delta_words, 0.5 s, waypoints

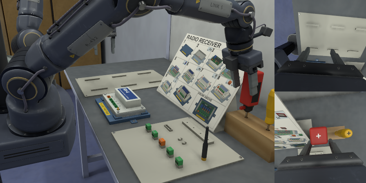R 324 270 721, 29 95 12, 37 0 -93, 59. L -158 277 1224, 0 100 0, 93 0 37, 72. Base. Camera 443, 0 37 93, 100 0 0

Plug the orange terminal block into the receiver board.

R left 115 down 25 near 29 tipnear 5 ccw 34 tipleft 6 close 33 L right 0 B500500500
